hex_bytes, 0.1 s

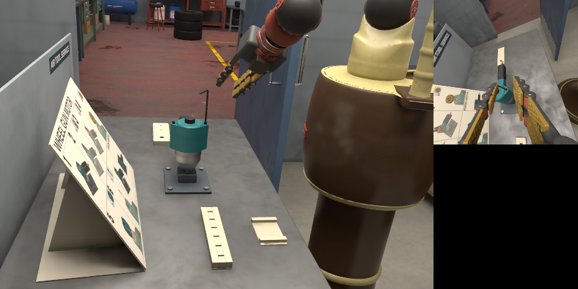R 52 238 956, -37 67 64, 92 36 15, 34. Base. Camera 527, 3 39 92, 100 -8 0

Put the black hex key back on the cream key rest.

7B881B8469098EE6F3BE0800800800
